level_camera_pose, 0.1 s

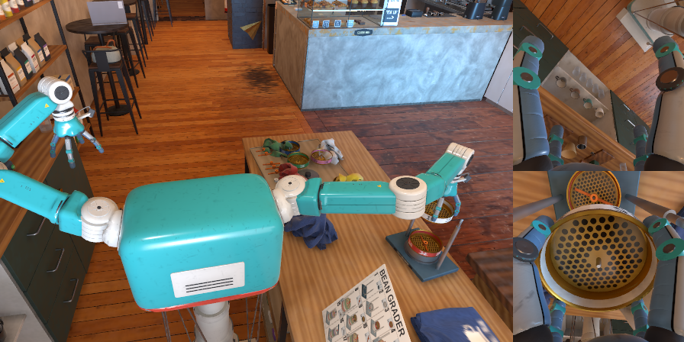R 641 788 886, 0 100 0, -45 0 -89, 113, tips 0 -63 125, 63 0 125, 0 63 125, -63 0 124. L -574 611 930, 0 100 0, 98 0 21, 126, tips 0 73 123, 73 0 123, 0 -73 123, -73 0 123. Base. Camera 1073, 1 59 81, 100 -2 0
R660697472500600500455500411113t500500500i500500500m500500500r500500500 L357653482500600500598500521126t500500500i500500500m500500500r500500500 B500500500

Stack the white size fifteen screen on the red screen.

R664707474500600500455500411098t500539498i441495490m499441491r558496490
